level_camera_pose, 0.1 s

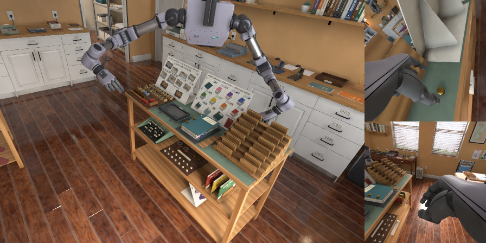R -308 559 1099, 50 85 18, 55 -15 -82, 14, tips 15 32 125, 22 62 125, 5 61 126, -11 40 66, -27 37 60. L 603 790 1173, 2 100 -1, 100 -2 -6, 47, tips 22 -12 127, 26 -105 124, 5 -41 71, -11 -39 62, -27 -37 57. Base. Camera 867, 5 56 82, 100 -8 0
R423640525550585518555485418014t500500500i500500500m500500500r500500500l500500500 L651697543502600499600498494047t500500500i500500500m500500500r500500500l500500500 B500500500

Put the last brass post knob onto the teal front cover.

L651697543502600499600498494068t493522496m500498504r500498504l500499502
